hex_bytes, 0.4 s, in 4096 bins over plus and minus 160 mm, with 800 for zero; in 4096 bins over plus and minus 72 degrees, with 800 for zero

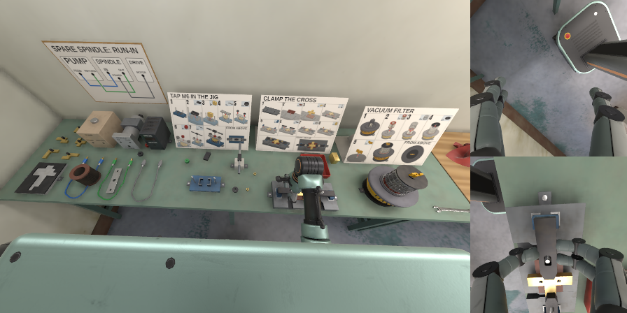R 244 690 253, 0 100 0, 5 0 100, 21, tips 0 -21 130, 12 17 130, -12 17 130. L -328 777 -2, 0 100 0, 75 0 -67, 126, tips 0 75 145, 12 -74 147, -12 -74 147. Base. Camera 1609, 0 84 54, 100 0 0

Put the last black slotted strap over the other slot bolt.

8057FF873800800800F47800800800800800800800800800800800800800800800000800800800800800800800800800800800800
